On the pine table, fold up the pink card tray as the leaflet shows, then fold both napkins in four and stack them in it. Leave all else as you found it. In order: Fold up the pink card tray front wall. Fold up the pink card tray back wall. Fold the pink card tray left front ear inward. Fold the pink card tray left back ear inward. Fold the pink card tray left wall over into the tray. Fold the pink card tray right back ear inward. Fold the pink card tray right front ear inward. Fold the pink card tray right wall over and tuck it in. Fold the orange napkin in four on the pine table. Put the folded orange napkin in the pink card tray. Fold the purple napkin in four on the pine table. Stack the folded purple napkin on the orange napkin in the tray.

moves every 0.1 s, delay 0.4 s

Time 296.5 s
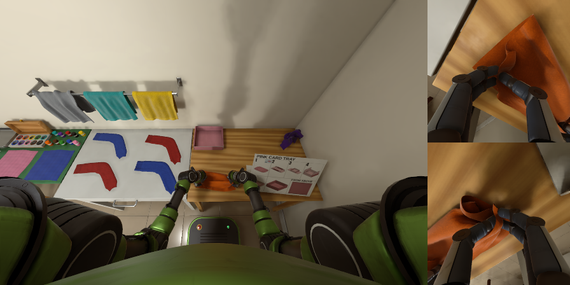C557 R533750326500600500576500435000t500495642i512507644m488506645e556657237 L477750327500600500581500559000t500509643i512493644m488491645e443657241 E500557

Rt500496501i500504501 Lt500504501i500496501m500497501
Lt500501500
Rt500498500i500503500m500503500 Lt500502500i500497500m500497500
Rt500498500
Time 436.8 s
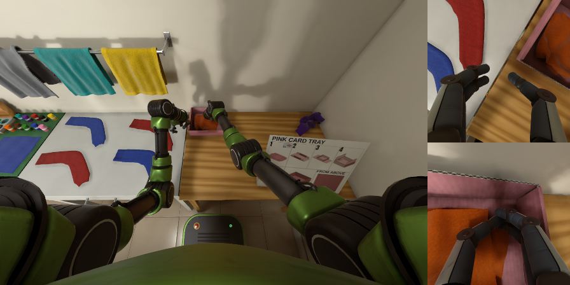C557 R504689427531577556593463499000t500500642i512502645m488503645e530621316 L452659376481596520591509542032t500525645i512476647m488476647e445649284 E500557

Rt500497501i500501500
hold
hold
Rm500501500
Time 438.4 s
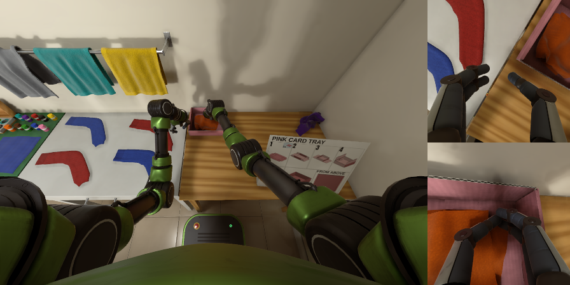C557 R504687426531577556593463500000t500496643i512504646m488505646e532625313 L452659376481596520591509542032t500525645i512476647m488476647e445649284 E500557

R502503497
R501504498
R501504499
R500504499
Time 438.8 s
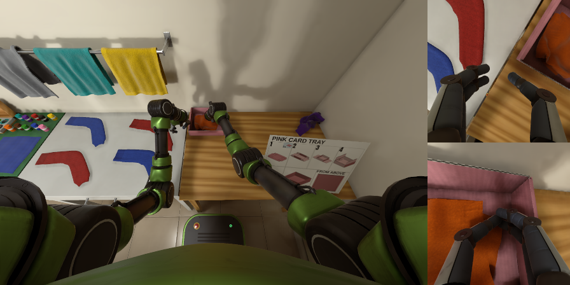C557 R506687422531577556593463500000t500496643i512504646m488505646e533630309 L452659376481596520591509542032t500525645i512476647m488476647e445649284 E500557

R499503501
R498501503t500503499i500497499m500497499
R497501505t500511495i500491496m500491496
R497501506t500517491i500486493m500485493
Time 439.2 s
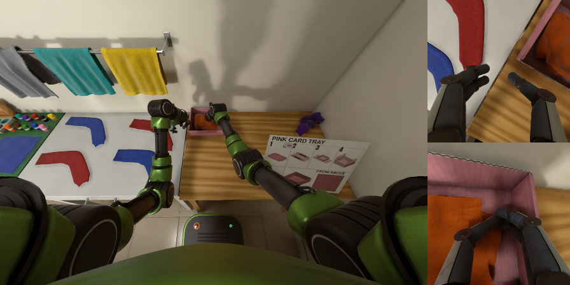C557 R507688421531577556593463499000t500496643i512504646m488505646e533630308 L452659376481596520591509542032t500525645i512476647m488476647e445649284 E500557

R497501507t500516491i500486493
R497501507
R496501506
R496501506
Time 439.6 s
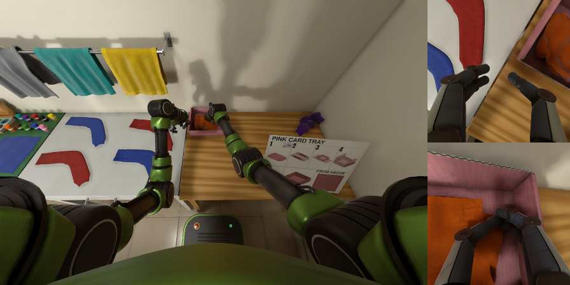C557 R506689423531577556593463499000t500499642i512503645m488505645e532628311 L452659376481596520591509542032t500525645i512476647m488476647e445649284 E500557

R496501506t500514493i500486493m500486494
R497501506
R497501506
R497501506t500514492m500486493
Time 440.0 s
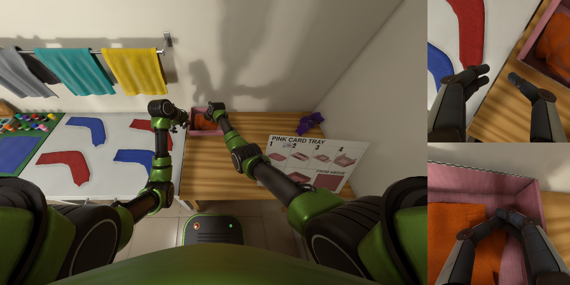C557 R505689425531577556593463499000t500501641i512502645m488503645e531624314 L452659376481596520591509542032t500525645i512476647m488476647e445649284 E500557

R496501506t500511493i500488494m500488494
R496501506t500505497i500493497m500493497
Rt500499500i500498499m500498499
Rt500496501i500501500m500501500
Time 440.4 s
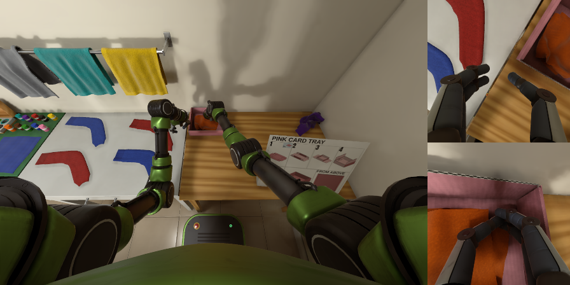C557 R503689428532577556593462499000t500501642i512502645m488504645e530620317 L452659376481596520591509542032t500525645i512476647m488476647e445649284 E500557

Rt500497501
hold
Rt500498501
hold
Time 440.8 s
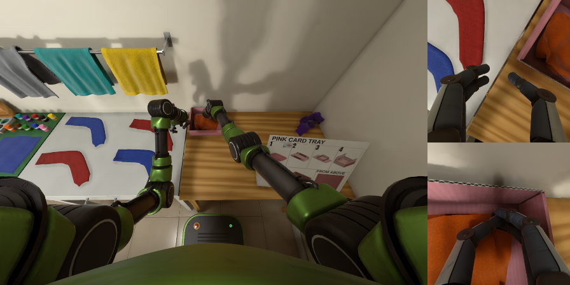C557 R502689430532577556593462499000t500499643i512503646m488504646e529615320 L452659376481596520591509542032t500525645i512476647m488476647e445649284 E500557

R501496498
R501487497
R501477495i500501500
R502468492
R503464489
R505463486499501502500
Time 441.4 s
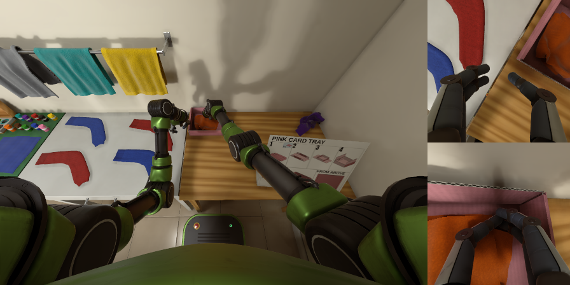C557 R502689430531577556593463500000t500498643i512504646m488505646e529615320 L452659376481596520591509542032t500525645i512476647m488476647e445649284 E500557

R509465481497501504500t500497500
R515467475496502506500
R521469468495502507500
R527470463494502508500t500498501
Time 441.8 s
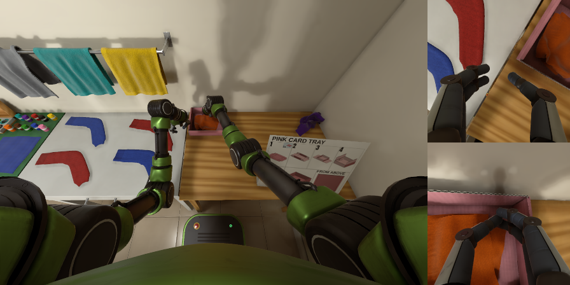C557 R503679428531577556593463500000t500498643i512504646m488505646e530621315 L452659376481596520591509542032t500525645i512476647m488476647e445649284 E500557

R531472461494502508500 L503499502500499499500t500498499i500502499m500502499
R532473461494502507500 L508499507500497497500t500494499i500504499m500505499
R533476463494502505500 L513499514501496495500t500498500i500501500m500502500
R532477464494502503500 L518500519501494493500t500494498i500505499m500505499
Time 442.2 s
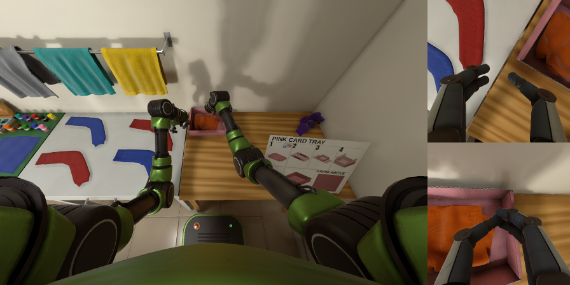C557 R508668418526582551595470499000t500496642i512504646m488505646e536631308 L452659376482596520591509542032t500525645i512476647m488476647e445649284 E500557

R532479466494501502500 L521500522501493492500t500501500i500499500m500500501
R531480467495501502500m500499500 L524500524501492491500t500496499i500503499m500504499
R530482470495501501500 L526500526501492490500t500501502i500501501m500501501
R529484472495501501500 L528501527501491489500t500497500i500503500m500504499
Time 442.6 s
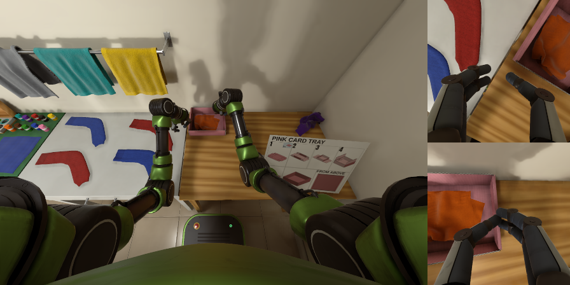C557 R518660406521586546597477499000t500496643i512504646m488505646e542638302 L455659380485597519589505545025t500521645i512479646m488479646e446648286 E500557

R527487475496501501500t500500501i500499500 L530502528501491489500t500500501i500500501m500501500
R525489478496501501500 L532502529501490489500t500497499i500502500m500503499
R519492483 L534503529502491489500t500492497i500505498m500506498
R512495489 L536504530502491490500t500499500i500501500m500500501
